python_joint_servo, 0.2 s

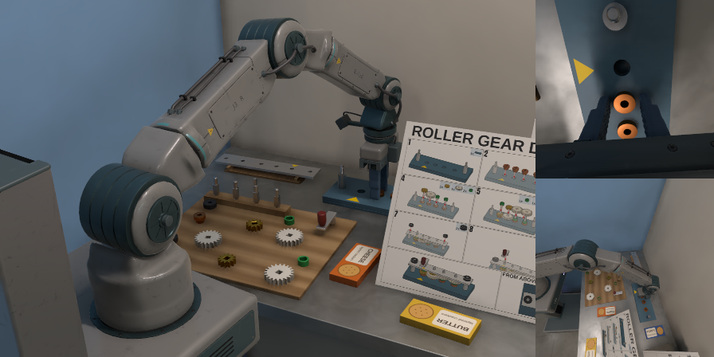R joints -2 64 -10 62 11 55 74, 725 -39 32, 0 -1 -100, 99 12 0, 34. Torso joints 596. Base. Camera -538 -693 765, 72 54 -44, 58 -81 -5
arm.servo_j([-0.031, 1.110, -0.177, 1.075, 0.184, 0.968, 1.293])
arm.gripper.move(0.034)
torso.move(0.596)
base.move(0.000, 0.000, 0.000)

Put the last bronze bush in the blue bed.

arm.servo_j([-0.033, 1.084, -0.180, 1.080, 0.182, 0.989, 1.293])
